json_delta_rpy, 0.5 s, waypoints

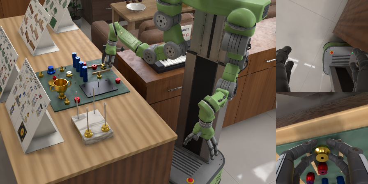R 117 -607 792, 18 -13 -97, 58 82 0, 18, tips 18 -17 146, 18 17 147, -18 20 147, -18 -20 148. L 383 251 795, 0 0 -100, 0 -100 0, 126, tips 18 74 147, 18 -74 147, -18 -74 147, -18 74 147. Base. Camera 1532 731 1956, -65 -49 -58, -63 78 4

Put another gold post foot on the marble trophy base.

{"right": {"position": {"x": 17.6, "y": -0.3, "z": 65.4}, "rotation": {"roll": 0.4, "pitch": 0.6, "yaw": 4.2}, "grip": 0.15, "thumb": {"thumb_x": 0.0, "thumb_y": -0.3, "thumb_z": 0.1}, "index": {"index_x": 0.0, "index_y": 0.6, "index_z": 0.2}, "middle": {"middle_x": 0.0, "middle_y": -6.8, "middle_z": -1.2}, "ring": {"ring_x": 0.0, "ring_y": 6.6, "ring_z": -2.0}}}
